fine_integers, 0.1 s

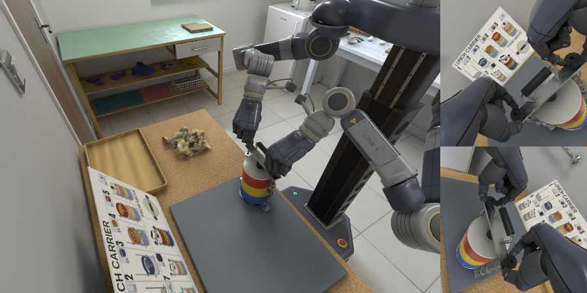R 424 -107 209, 0 0 -100, 73 69 0, 11, tips 15 26 124, 16 60 126, 6 44 67, -10 42 59, -22 41 54. L 425 32 211, 1 5 -100, -98 20 0, 9, tips 12 -30 124, 17 -63 125, 7 -45 69, -10 -42 62, -21 -40 56. Base. Camera 782 318 707, -37 -62 -69, -87 49 2
42361,-10713,20869,12417,28856,-81,1107,1549,2588,12416,1552,6003,12553,637,4387,6657,-1034,4156,5874,-2166,4064,5379,42450,3167,21062,-19568,24054,497,905,1180,-2980,12416,1655,-6271,12535,704,-4500,6880,-968,-4181,6205,-2110,-4048,5636,0,0,0

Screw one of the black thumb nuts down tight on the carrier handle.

42362,-10702,20905,12413,28855,-93,0,1600,3281,12261,1641,5320,12353,629,4380,6636,-1056,4184,5841,-2125,4056,5378,42442,3226,21047,-19561,24053,510,0,1280,-4480,12016,1751,-4836,12104,697,-4507,6816,-973,-4180,6220,-2076,-4051,5635,0,0,1
